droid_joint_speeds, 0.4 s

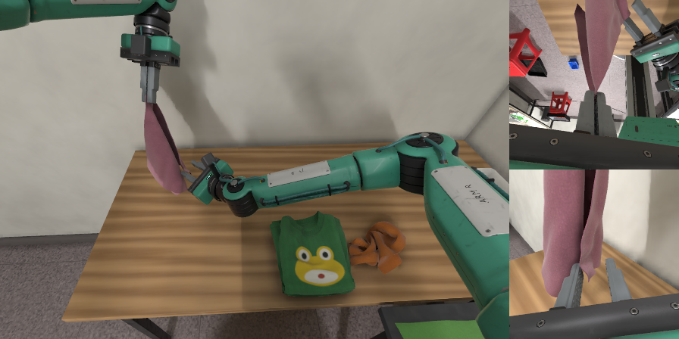R joints 77 16 -106 102 -14 -43 81, 616 150 942, 69 68 -25, 72 -62 30, 30. L joints 119 15 -132 58 141 -115 15, 633 203 1157, -57 15 -81, -26 -97 0, 2. Torso joints 640. Base. Head -3 46. Camera 137 -4 1432, 69 -4 -72, -5 -100 0

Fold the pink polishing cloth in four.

[0.00, 0.00, 0.00, 0.00, 0.00, 0.00, 0.00, 0.73, 0.00, 0.00, 0.00, 0.00, 0.00, 0.00, 0.00, 0.98, 0.000, 0.000, 0.000, 0.000, 0.00, 0.00]
